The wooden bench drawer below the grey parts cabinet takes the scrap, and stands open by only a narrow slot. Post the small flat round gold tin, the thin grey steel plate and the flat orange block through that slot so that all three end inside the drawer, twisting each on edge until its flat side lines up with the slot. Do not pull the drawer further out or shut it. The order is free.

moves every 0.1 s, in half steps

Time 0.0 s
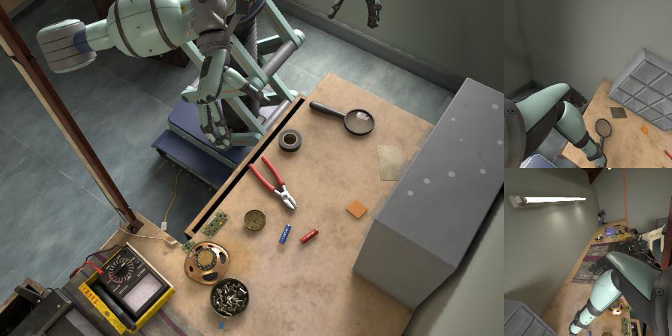C561 R487687377559566454440498420096t515488623i521606624m504606625r487607622e394683425 L553726479481564425405470498096t515512623i521394624m504394625r487393622e596709563

R495500502 L497498501
R495496502 L497494501
R495486502e515468499 L497486503e502500507
R495474502e515456499 L497476503e504486508
R495464502e513446499 L497464501e502476507
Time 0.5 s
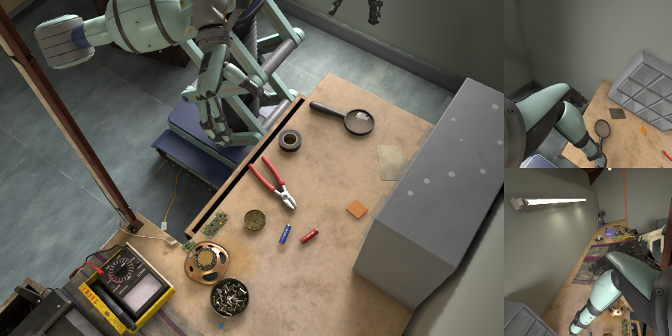C561 R487683377559566454440498420096t515488623i521606624m504606625r487607622e394680426 L553722479481564425405469498096t515512623i521394624m504394625r487393622e596706563

R495458502e515440499 L496456500e502470507
R495450502e516436502 L495450502e502466505
R495456502e515440499 L497454503e502470507
R496458500e515440499 L497456501e502472507
R496460500e515442499 L497460501e502474507
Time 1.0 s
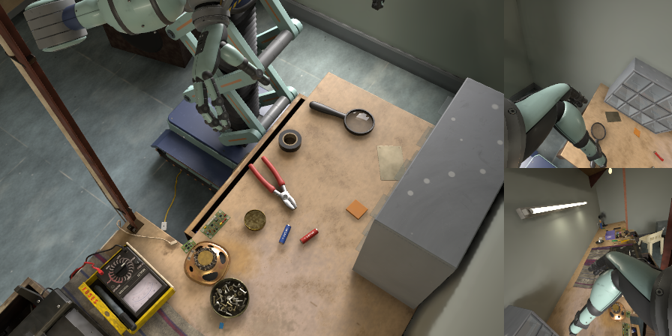C561 R487671377559566454440498420096t515488623i521606624m504606625r487607622e394668426 L553709479481564425405469498096t515512623i521394624m504394625r487393622e596694563

R495464502e516446497 L496464500e502478507
R493462502e516446497 L495462502e502476507
R493462502e515442499 L495462502e502474507
R495460502e515440499 L497460501e504474508
R495462502e516442497 L497462501e504474508
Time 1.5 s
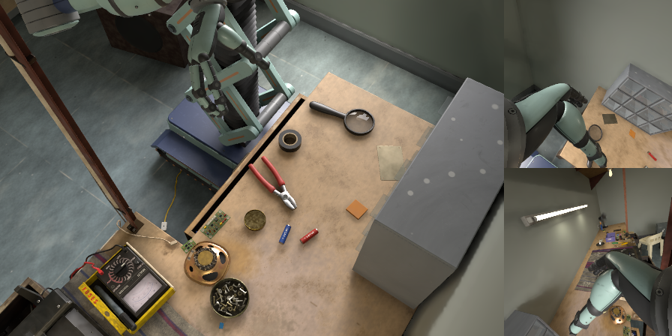C561 R487660377559566454440498420096t515488623i521606624m504606625r487607622e394658426 L553699479481564425405469498096t515512623i521394624m504394625r487393622e596684563

R495462502e516442497 L497460503e504472508
R495458502e515440499 L495458502e502472507
R495462502e516442497 L496460500e502474507
R495460502e516440497 L496458500e502472507
R493458502e515438499 L497458501e504472508
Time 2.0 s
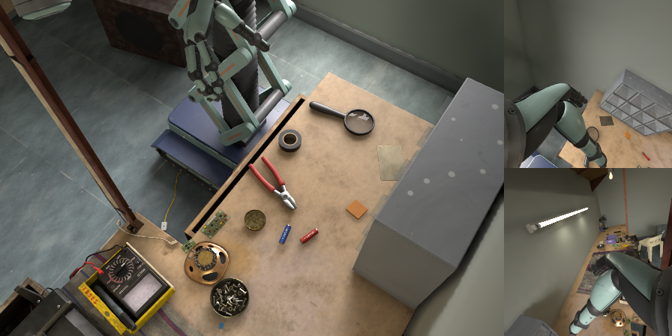C561 R487649377559566454440498420096t515488623i521606624m504606625r487607622e394647426 L553687479481564425405469498096t515512623i521394624m504394625r487393622e596672563

R493458502e515438499 L497458503e504472508
R495464502e516440497 L495462502e504474508
R495474502e515448493 L495472502e503480510
R495484502e517460496 L496484500e503494510
R494494500
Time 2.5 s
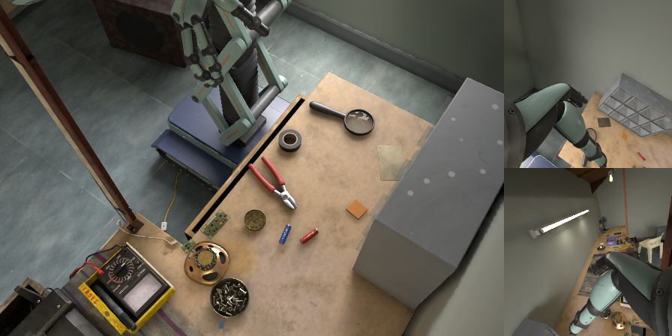C561 R487642377559566454440498420096t515488623i521606624m504606625r487607622e394638425 L553680479481564425405469498096t515512623i521394624m504394625r487393622e596663563

hold
hold
hold
hold
Rm500499500
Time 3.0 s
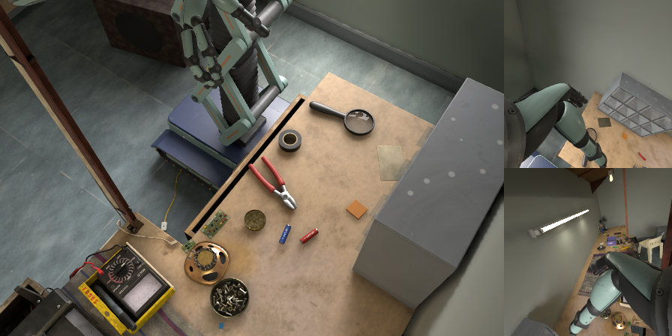C561 R487642377559566454440498420096t515488623i521606624m504606625r487607622e394638425 L553681479481564425405469498096t515512623i521394624m504394625r487393622e596664563

Ri498500500m500488501r500494501
Ri496500500m500457488r500467498
Ri495500500m502443464r502439474
Rm502459455r502447453
Ri498500500m502483468r504474452
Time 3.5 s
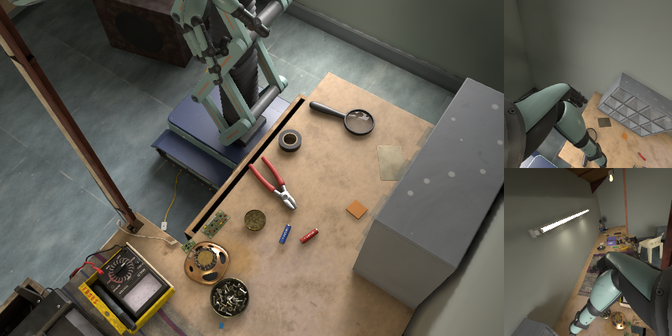C561 R487642377559566454440498420072t515488623i516604624m506546585r490542585e394638425 L553681479481564425405469498096t515512623i521394624m504394625r487393622e596664563

Rr501494475
Rm500498493
Rr500500495
R499512504503498499500t500503501i500497501m500500497
R509538510508494495500t500506502i500494502
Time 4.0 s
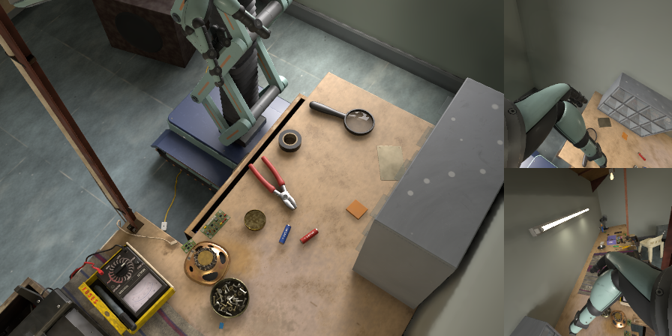C561 R488645377560566455441500419069t515489624i515604624m506543575r490540566e394639425 L553680479481564425405469498096t515512623i521394624m504394625r487393622e596664563

R511566504510492491500t500509501i500491501
R506590489509492488500t500510501i500494501
R498592482504492489500t500504500i500496500e524644447 L496498500
R495568485498494493500t500503500i500496500
R494548487496496494500t499500500i500498500e536608479
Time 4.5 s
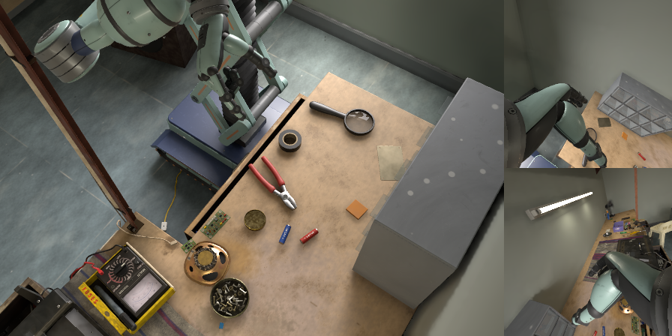C561 R492663375568563463447508416055t515499625i515594626m506544574r490540566e400673413 L553680479481564426405469498096t515512623i521394624m504394625r487393622e596663563

R495540492493496495500t500506501i500495501m500500498r500500498e526584495
R495540496493498495500t500501500i500499500m501500500r501500500
R494542493495498496500t500499500r500500501
R494566487491496495500t500502500i500497500m500500499r500500499
R491596484489496494500t500509500i500491500m500500497r500500497e494600545
